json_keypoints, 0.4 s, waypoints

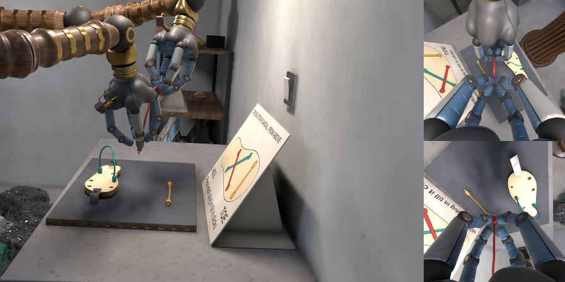R 766 -58 180, 16 30 -94, -29 92 25, 24, tips 0 -22 179, 22 0 178, 0 22 178, -21 0 178. L 819 36 304, -23 -41 -88, -92 -19 33, 8, tips 0 13 178, 13 -1 178, 1 -14 178, -14 1 178. Camera 886 -1251 468, 6 97 -23, 100 -4 7
{"right": {"points": [746.3, -94.7, 292.9, 772.0, -78.5, 174.7, 759.3, -37.9, 185.7], "thumb": [0.0, -21.7, 178.6], "index": [21.7, 0.0, 178.3], "middle": [0.5, 21.8, 178.0], "ring": [-21.1, -0.1, 178.4]}, "left": {"points": [846.6, 84.8, 409.6, 805.8, 33.5, 308.2, 831.4, 38.7, 299.0], "thumb": [0.0, 13.1, 178.1], "index": [13.3, -1.0, 178.4], "middle": [1.2, -14.2, 178.1], "ring": [-14.2, 1.5, 178.2]}}

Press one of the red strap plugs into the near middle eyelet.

{"right": {"points": [749.2, -91.5, 287.3, 775.2, -75.9, 169.0, 762.2, -34.3, 180.2], "thumb": [0.0, -22.2, 178.8], "index": [22.5, 0.0, 178.6], "middle": [0.4, 22.5, 178.4], "ring": [-21.9, -0.1, 178.8]}, "left": {"points": [846.5, 84.7, 409.7, 809.2, 34.1, 307.0, 827.7, 37.9, 300.4], "thumb": [0.0, 9.4, 176.2], "index": [7.6, 0.0, 175.4], "middle": [0.2, -8.8, 175.1], "ring": [-8.2, 0.4, 175.2]}}
